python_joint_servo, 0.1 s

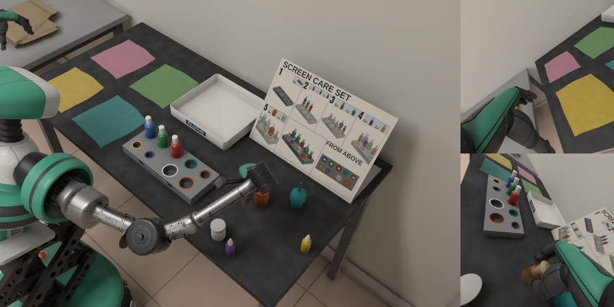R joints 38 87 24 60 104 -107 -63, 436 -628 102, 0 -1 -100, 74 67 -1, 21, tips 15 27 124, 24 63 126, 6 64 125, -10 42 56, -22 41 51. L joints 147 86 -74 111 94 -101 26, 469 382 215, 0 0 -100, -100 0 0, 96, tips 15 12 123, 21 -106 124, 4 -106 125, -13 -107 122, -28 -104 102. Torso joints 59. Base. Camera -216 -1005 1124, 55 37 -75, 56 -83 1
right.servo_j([0.661, 1.517, 0.410, 1.050, 1.819, -1.875, -1.103])
right.gripper.move(0.021)
right.move_thumb(0.015, 0.027, 0.124)
right.move_index(0.024, 0.063, 0.126)
right.move_middle(0.006, 0.064, 0.125)
right.move_ring(-0.010, 0.042, 0.056)
right.move_little(-0.022, 0.041, 0.051)
left.servo_j([2.564, 1.499, -1.289, 1.944, 1.641, -1.763, 0.450])
left.gripper.move(0.096)
left.move_thumb(0.015, 0.012, 0.123)
left.move_index(0.021, -0.106, 0.124)
left.move_middle(0.004, -0.106, 0.125)
left.move_ring(-0.013, -0.107, 0.122)
left.move_little(-0.028, -0.104, 0.102)
torso.move(0.059)
base.move(0.000, 0.000, 0.000)

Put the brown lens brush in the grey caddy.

right.servo_j([0.671, 1.559, 0.390, 1.071, 1.864, -1.866, -1.050])
right.gripper.move(0.006)
right.move_thumb(0.017, 0.039, 0.121)
right.move_index(0.022, 0.055, 0.124)
right.move_middle(0.006, 0.060, 0.123)
right.move_ring(-0.010, 0.044, 0.055)
right.move_little(-0.022, 0.042, 0.050)
